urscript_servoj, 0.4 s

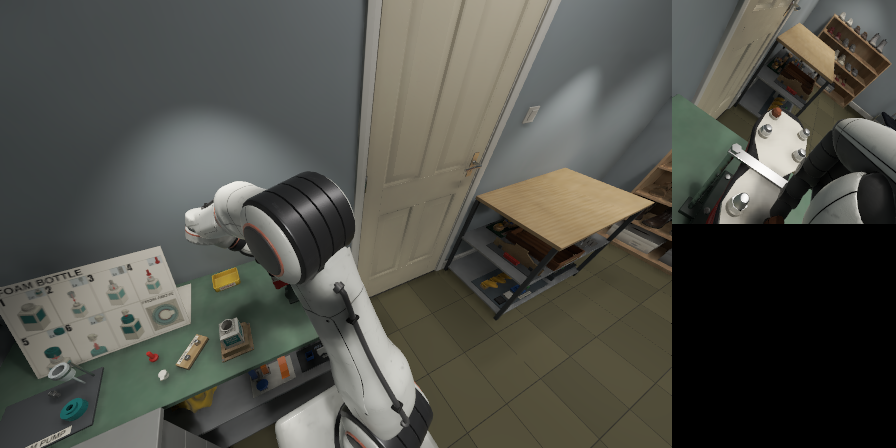R joints -21 21 104 -64 94 102, 554 41 211, -2 -6 -100, -8 -99 6, 4, tips 19 46 176, 25 80 178, 9 62 97, -14 57 87, -30 57 78. Torso joints 559. Base. Camera 17 117 835, 67 -36 -65, -47 -88 0
servoj([-0.3714, 0.3635, 1.8119, -1.1236, 1.6467, 1.7854])
rq_move(248)
set_thumb([0.019, 0.046, 0.176])
set_index([0.025, 0.080, 0.178])
set_middle([0.009, 0.062, 0.097])
set_ring([-0.014, 0.057, 0.087])
set_little([-0.030, 0.057, 0.078])
set_torso([0.559])
set_base([0.000, 0.000, 0.0000])

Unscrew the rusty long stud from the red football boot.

servoj([-0.3773, 0.1583, 2.0907, -1.1902, 1.1888, 1.6578])
rq_move(255)
set_thumb([0.025, 0.072, 0.167])
set_index([0.028, 0.055, 0.167])
set_middle([0.009, 0.062, 0.092])
set_ring([-0.014, 0.059, 0.082])
set_little([-0.030, 0.058, 0.074])
set_base([0.000, 0.000, 0.0001])
